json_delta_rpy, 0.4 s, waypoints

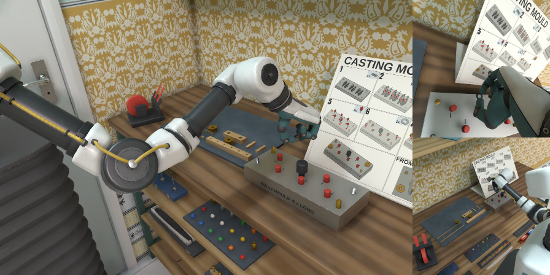R 539 -538 104, 3 3 -100, 80 -60 0, 3, tips 17 33 107, 19 58 108, 6 44 67, -10 41 60, -21 40 55. Base. Camera -99 -854 522, 63 61 -48, 65 -75 -10

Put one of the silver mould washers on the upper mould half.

{"arm": {"position": {"x": -23.3, "y": -97.3, "z": -0.4}, "rotation": {"roll": 0.5, "pitch": -0.9, "yaw": -20.6}, "grip": 0.00, "thumb": {"thumb_x": 0.2, "thumb_y": 2.5, "thumb_z": -1.7}, "index": {"index_x": -0.2, "index_y": -3.7, "index_z": -2.2}, "middle": {"middle_x": 0.0, "middle_y": 0.0, "middle_z": 0.1}, "ring": {"ring_x": -0.1, "ring_y": 0.2, "ring_z": 0.0}, "little": {"little_x": 0.1, "little_y": 0.1, "little_z": -0.4}}, "base": {"forward": 0.1, "left": 0.0, "turn_left": 0.0}}
